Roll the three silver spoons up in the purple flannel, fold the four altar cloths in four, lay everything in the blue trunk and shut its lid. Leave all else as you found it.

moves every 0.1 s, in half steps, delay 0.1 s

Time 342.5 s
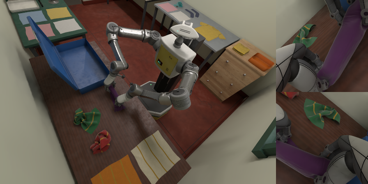C557 R472732400517598509424518437024t515531634i527575636m507568634r489546560e466659499 L493744371499600499594502534009t517459633i525431635m507436634r489453560e581646337

Rt501509498i498491499m500499500 Lt500494499
Rt501509498 Lt500494498m500502499
Rt501509498 Lt500493498i499508498
Rt501510498i499491498m500499500 Lt500493498m500503500
Rt501510498 L503502502t500493498
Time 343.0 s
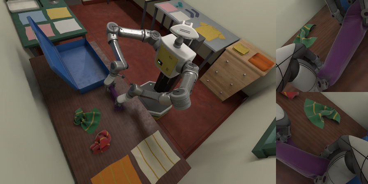C557 R472732400517598509424518437024t515530634i526574636m507567634r489546560e466659499 L493744371498600499594502534009t517459633i526432636m507436634r489453560e581646337

Rt501510498 Lt500493498
Rt501510498 Lt500493498i499508498
Rt501509498 Lt500493498m499504499
Rt501509498m500499500 Lt500493498
Rt501509498i499491498 Lt500493497m500504498
Rt501509498 Lt500492497
Lt500492497
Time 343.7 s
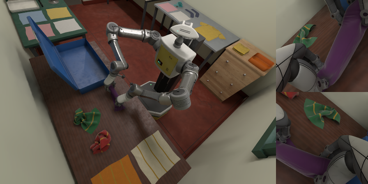C557 R472732400517598509424518437022t515532634i527573636m507566634r489546560e466659499 L494744371498600499594502534007t517459633i525434635m507437635r489453560e581646337

Lt500492498
Lt500492498
Lt500492498
Lt500492498
Lt500492498
L502500501t499503501i501500500m500499501r500503508
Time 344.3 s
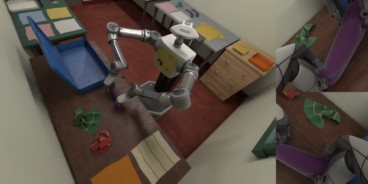C557 R472732400517598509424518437022t515532634i527573636m507566634r489546560e466659499 L494744371498600499594502534007t517459633i525434635m507437634r489453560e581646337

L502498501t500498499i500502499m500501500r500503510
L503496500t500493498i499505499m499503499r500501506
L503494500t501491497m499504498r500499498
L502494501t500496499i499503499m500502499r500500497
L502494501t500498499m500501500r500500497
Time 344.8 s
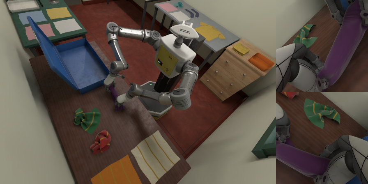C557 R472732400517598509424518437021t515532634i527573636m507566634r489546560e466658499 L494743371499600499594501534006t517458633i525435635m506438634r489455567e582645337

L502492501i500502499r500499498
L503492500
L502492501
L502492501
L502492501
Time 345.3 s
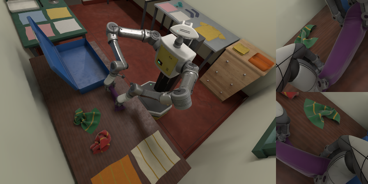C557 R472732400517598509424518437021t515532634i527573636m507566634r489546560e466658499 L494742371499600499594501534006t517459633i525435635m506438635r489455564e582644337

L503492500t500498500
L503492500t500498500
L502492501t500498500
L502494501
hold
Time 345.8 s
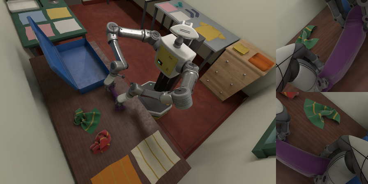C557 R472732400517598509424518437021t515532634i527573636m507566634r489546560e466658499 L494740371499600499594502534004t517458633i525436635m506438634r489455564e583643337

Li500502500
hold
hold
Lm500501500
hold
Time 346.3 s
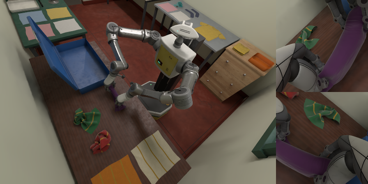C557 R472732400517598509424518437021t515532634i527573636m507566634r489546560e466658499 L494740371499600499594501534004t517458634i526436635m506439635r489455564e583643337

Lt500498499
L502494501
R502498501501500498500 L502488501502500497500t500497499
R503496502 L503484500505500494500
R503496502501500498500 L503482500506500492500t500498500
R503496502502500497500 L503482500506500492500e493470515
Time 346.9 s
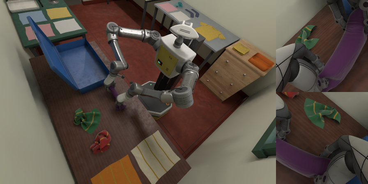C557 R472731400518598510425520437021t515532634i527573636m507566634r489546560e466658499 L494738370502600502594497534004t517458633i526436635m506439635r489455564e583640338

R503496502 L503484500505500491500
R503494502502500497500 L503482500505500491500t500497499i499503499
R505496504502500497500 L503482500506500492500t500497499
R505494504504500495500 L503484500506500492500t500497499
R505494504504500495500 L503484500506500489500t500497499
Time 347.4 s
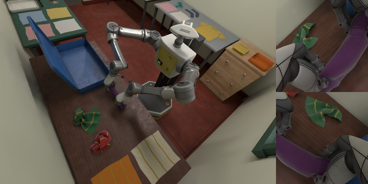C557 R473731401521597512425524438021t515532634i527572636m507566634r489546560e466657498 L495734370510599508594488533004t517457634i525436635m506439635r489455564e582632342

R503492502502500494500t501510498 L503484502506500489500t500497499
R505492504502500494500t501510498 L503482502507500491500t500497499m500501499
R505490504505500494500t501509498 L504482501507500491500t500497499
R508490503505500494500m500499499 L504482501507500488500t500497499
R506490502505500494500 L504484501507500488500t500497499m500501500
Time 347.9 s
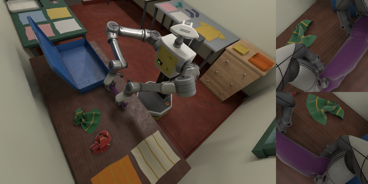C557 R474729402526595515427530439020t516532634i527572636m507566634r489546560e466656498 L496730371520597515592477532003t517457634i525436635m506439634r489455564e581625347

R505490504505500494500 L504484501507500488500t500496499e492504504
R505490504505500494500t501509498 L505486504507500491500t500497499r500500499
Rt501509498 Lt500497499
R504496501t501509498 L503498502501500498500t500497499
Rt501509498 Lr500500501
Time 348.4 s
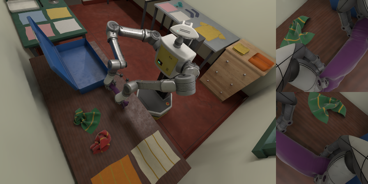C557 R475728402530594518428535440020t516532634i527572636m507566634r489546560e467655497 L497728371526595519590469531003t517457634i525436635m506439634r489455563e581625347

Rt501509498
Rt501509498
Rt501509498
Rt501509498
Rt501509498
Rt501509498
Rt501509498
Rt501509498
Rt501509498
Rt501509498
Rt501509498
Rt501509498
Rt501509498
Rt501509498
Rt501509498
Rt501509498
Rt501509498
Rt501509498
Rt501509498
Rt501509498
Rt501509498
Rt501509498
Rt501509498
Rt501509498
Rt501509498
Rt501509498
Rt501509498
Rt501509498
Rt501509498
R500500500t501509498 L500500500
R497506498t501509498 L497506498
R494512495t501509498 L495510496
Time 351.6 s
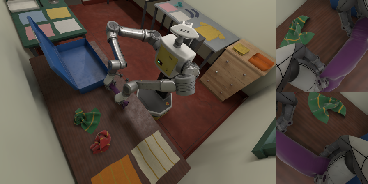C557 R475728402530594518428535440020t516533634i527572636m507566634r489546560e467655497 L496729371526595519590469531003t517457634i525436635m506439634r489455564e580626347

R491514495t501509498 L494512495
R492514497t501509498 L494512495
R494512495t501509498 L492512494
R492510494t501509498 L492510494
R492510494t501509498 L492510494
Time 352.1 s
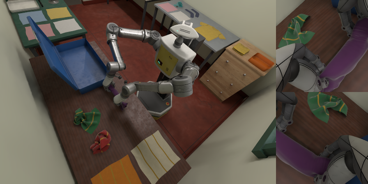C557 R472732400530594518428535440020t516533634i527572636m507567634r489546560e466658495 L494732369526595519590469531003t517457634i525436635m506439634r489455564e578629347

R492510494t501509498 L492510494
R491510495t501509498 L491510493
R489510494t501509498 L491510493
R491510493t501509498 L491508493
R489508491t501509498 L491508493
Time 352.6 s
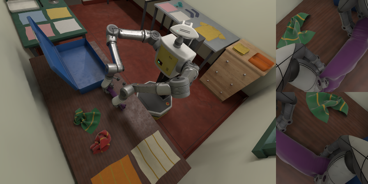C557 R469736398530593518428535440020t516533634i527572636m507567634r489546560e466660493 L491735367526595519590469531003t517457634i525436635m506439634r489455564e575632347

R489506491t501509498 L491508493
R489506491t501509498 L489508494
R489506491t501509498 L488506493
R491506493t501509498 L489506491
R489506494499500502500t501509498 L489506491499500502500e486512504
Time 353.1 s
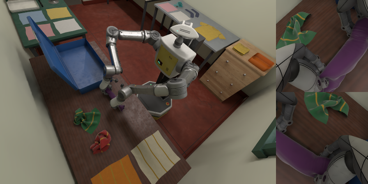C557 R466738396530593518428535440020t516533634i527572636m507567634r489546560e467662491 L487738365526595519590469531003t517457634i525436635m506439634r489455564e573635347

R488506493498500503500t501509498 L491506493498500503500e485510506
R488506493t501509498 L489504491498500503500
R489504491498500503500t501509498 L489506491498500503500
R490504490496500505500t501509498 L489506491496500505500
R490504490495500506500t501509498e502506491 L491506493495500506500
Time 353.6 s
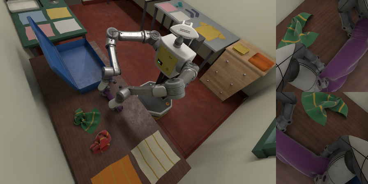C557 R462740393528595517427532439020t516533634i527571636m507567634r489546560e467664489 L484740362524596517591472531003t517457634i525436635m506439635r489455564e571637347

R491504493497500508500t501509498e502506491 L491504493497500508500
R489504494494500511500t501509498e501504496 L492506491494500508500
R489506494491500511500t501509498e499510502 L492506491491500511500
R492504494491500511500t501509498 L492506497493500512500e502518491
R497502498t501509498 Le502516491
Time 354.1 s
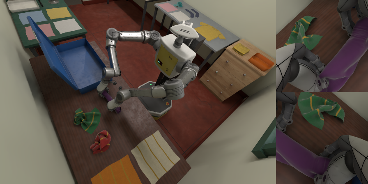C557 R459742391520597511425523438020t516533634i527571636m507567634r489546560e467665489 L481742360516598512593481533004t517458634i525436635m506439635r489455564e571639347

Rt501509498 Lt500495498i500503499r500500499
Rt501509498 Lt500494498i500504499m500502499r500500498
Rt501509498 Lt500492498i500505499m500503499
Rt501509498 Lt501491498r499499498
Rt501509498 Lt501490497i499506498m500504498r499499498
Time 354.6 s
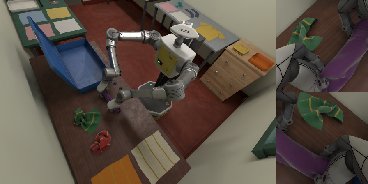C557 R459742391519598511425522438019t516533634i526570635m507567634r489546560e467666490 L480742360515598512593482533004t517458634i526436636m506439635r489454562e571639346

Rt501509498 Lt501490497
Rt501509498 Lt501490496i499507498
Rt501509498 Lt501489496
Rt501509498 Lt501489496
Rt501508498 Lt501490497
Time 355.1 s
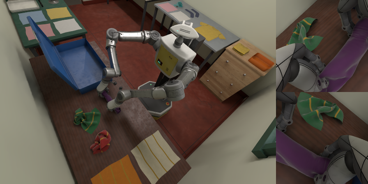C557 R459742391519598511425522438019t516533634i526570635m507567634r489546560e467666490 L481742360515598512593482533004t517458634i526436636m507439635r488454561e571639346

Rt501508498 Lt501490497
Rt501509498 Lt501490497
Rt501509498 Lt501489497
Rt501509498 Lt501489497
Rt501508498 Lt501489497
Rt501508498 Lt501489496m500505498
Rt501508498 Lt501489496
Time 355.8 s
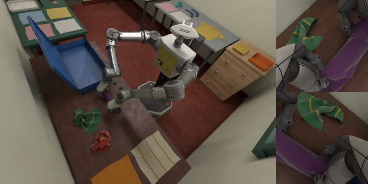C557 R459742391519598511425522438019t516533634i526570635m507567634r489546560e467666490 L481742360515598512593482533004t517458634i526436636m507439634r488454561e571639346

Rt501508498 Lt501489496
Rt501508498 Lt501489496
Rt501508498 Lt501489496i498507498
Rt501508498 Lt501489496
Rt501508498 Lt501489497
Rt501508498 Lt501489497
Rt501508498 Lt501489497
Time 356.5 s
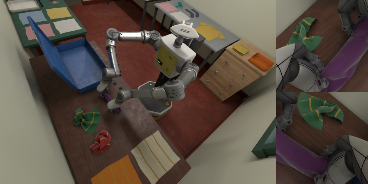C557 R459742391519598511425522438018t516534634i526570635m507567634r489546560e467666490 L481742360515598512593482533004t517458634i526436636m507439634r488454561e571639346

Rt501508498 Lt501488496
Rt501508498 Lt501488496
Rt501508498 Lt501488496
Rt501508498 Lt501488496
Rt501508498 Lt501488496
Rt501508498 Lt501488496
Rt501508498 Lt501488496
Rt501508498 Lt501488496
Rt501508498 Lt501488496
Rt501508498 Lt501488496
Rt501508498 Lt501488496
Rt501508498 Lt501488496
Rt501508498 Lt501488496
Rt501508498 Lt501488496
Rt501508498 Lt501488496
Rt501508498 Lt501488496
Rt501508498 Lt501488496
Rt501508498 Lt501488496
Rt501508498 Lt501488496
Rt501508498 Lt501488496
Rt501508498 Lt501488496
Rt501508498 Lt501488496
Rt501508498 Lt501488496
Rt501508498 Lt501488496
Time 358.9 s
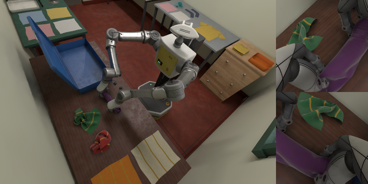C557 R459742391519598511425522438018t516534634i526570635m507567634r489546560e467666490 L481742360515598512593482533004t517458634i526436636m507439634r488454561e571639346

Rt501508498 Lt501488496
Rt501508498 Lt501488496
Rt501508498 Lt501491497i499506498m499504499r500500501
Rt501508498 L503500502t500497499i500504499m500501500r501501505
Rt501508498 Lt499505500i500499500m500496501r501503508
R503496502t501508498 L504498501t499507500i500497500m500494501r500501507
Rt501508498 L504498501t499507500r500501506
Rt501508498 Lt499504500m500497500
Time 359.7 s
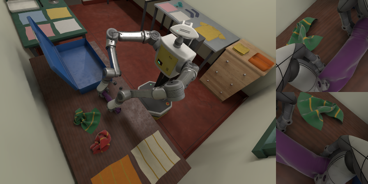C557 R459742391519598511425522438018t516534634i526570635m507567634r489546560e467666490 L481742360515598512593482533014t516465634i526434636m507434636r489456569e572639346

Rt501508498 Lt500501500
Rt501508498
Rt500506498i499495499m500499500r500499502 Lt500503500i500497500m500497500
Rt500501499i499498499m500501500r500499506 L503498502i500496500m500496500
Rt500498500i499500500m500503501r500497510 Lm500497500
Rt500497500i499501500m500503501r500498509
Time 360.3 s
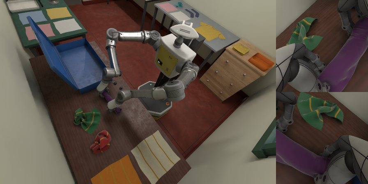C557 R459742391519598511425522438019t516533634i526570635m507568635r489545564e467666490 L481742360515598512593482533022t515468634i526430636m507430635r489456571e572639346

hold
Rt500498500i500501500m500502500
Rt499495500i500504500m500504500 L503498502t499504500i500497500m500497500
Ri500504500m500505499 Li500496500m500496500
Rt500498500
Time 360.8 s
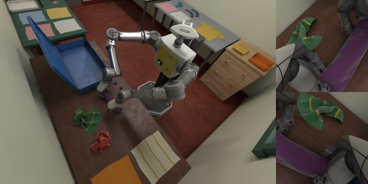C557 R459742391519598511425522438029t515528634i525573635m507573636r489543571e467666490 L481742360515598512593482533026t515471634i526428636m507428635r489456571e572639346

Ri500501500
Ri500499500
Rt500498500i500501500m500501501 Li500501500m500501500
Rt499496500i500503500m500503501 Lt500503500i500497500m500497500
L503498502t499504500i500496500m500496500
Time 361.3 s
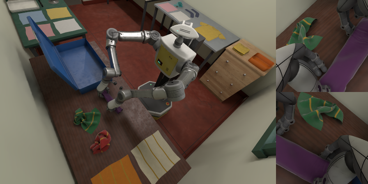C557 R459742391519598511425522438035t514525634i525576635m507577635r489543571e467666490 L481742360515598512593482533031t515473634i526426636m507425636r489456571e572639346

hold
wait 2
Ri500501500 Lt500499500i500501500m500501500
Rt499496500i500504500m500504500 Lt500503500i500497500m500497500
R503498502 L503498502t499504500i500496500m500496500
hold
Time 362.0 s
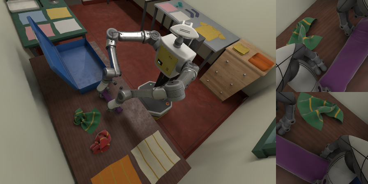C557 R459742391519598511425522438045t514520634i525581635m507582636r489543571e467666490 L481742360515598512593482533042t514478634i526420636m507420636r489456571e572639346

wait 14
Ri500501500 Li500501500m500501500
Rt499496500i500504500m500504500 Lt500503500i500497500m500497500
L504498501t499504500i500496500m500496500
hold
hold
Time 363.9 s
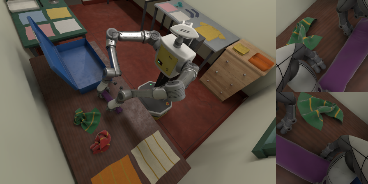C557 R459742391519598511425522438054t513515634i525586635m507586636r489543571e467666490 L482742360515598512593482533053t513484634i526414636m507414636r489456571e572639346

hold
hold
Rt499496500i500504500m500504500 Lt500503500i500497500m500497500
L503498502t499504500i500495500m500496500
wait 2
Ri500501500
hold
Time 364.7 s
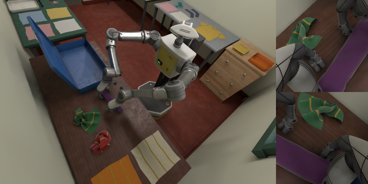C557 R459742391519598511425522438062t512511634i526590635m507590636r489543571e467666490 L482742360515598512593482533061t512488635i526410636m507410636r489456571e572639346

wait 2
R503482502 L503482502
R503466502 L503468502
R502458501 L502458504
R502460501 L502460504
R502464501 L502464501
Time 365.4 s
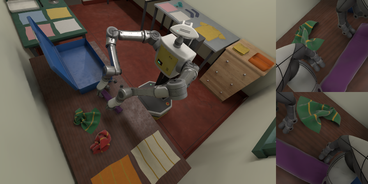C557 R459735391519598511425522438062t512511634i526590635m507590636r489543571e467662491 L482735361515598512593482533061t512488635i526410636m507410636r489456571e574635346

R501466498 L502466501
R501466498 L503466500
R505464497 L504466495
R512464484e509480479 L510464477e512482501
R522464469e513480461 L518464458
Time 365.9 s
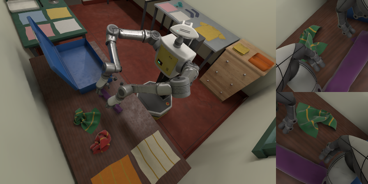C557 R460726390519598511425522438062t512511634i526590635m507590636r489543571e468657490 L482726359515598512593482533061t512488635i526410636m507410636r489456571e577629347

R532468454e516486451 L524468437
R536472444t500501500m500499500e519492441 L527474427i500501500
R535484443i500499500 L527482427
R532492449499502502500t500502500i500498500m500498500 L526490431497500500500t500499500m500501500
R532496454498504503500t500504500r500500499 L525496436t500498500
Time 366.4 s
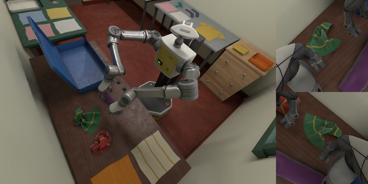C557 R468721376519598511425522438060t512512634i525589635m507589636r489543571e472654477 L488720341515598512593482533061t512488634i526410636m507410636r489456571e587629341

R530496455498506506500t500501500r499500500 L524498437498500503500t500493499i500502499m500503499r500500498
R532498454498510506500t500502500i500499500m500498500r499500500 L523498439496500505500t500499500m500502500r500501500
R532500454497514508500t500506500i500496500m500496499r500500498 L524500437495500506500t500498500m500503500e522512485
R532500454494516511500t500500499i500499500m500499500r501500500e531500445 L525500436494500508500t500494499i500504500m500505499r500500499
R532500454494518513500t500504500i500497500m500497500r501500500 L524500437493500509500t500498500i500503501m500502500r500499500
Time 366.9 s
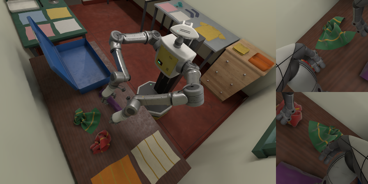C557 R476721363514599507418515445052t513517634i525586635m507585635r489543570e478655463 L494721324510599508594487533053t513483634i526413635m507415635r489457571e595632336

R532502454496522515500t500499500i500499500m500499500r500500501 L525502439490500510500t500497500m500502500
R533502452495524516500t500501500i500498500r500500501 L524504437490500510500t500501500i500501500m500500501r500500501
R533504452494524518500t500502500i500498500m500498500 L525506436490500513500
R530506455493524515500t500501500i500499500m500499500 L524506440490500513500t500501500e525520484
R519504472495516509500 L516504464
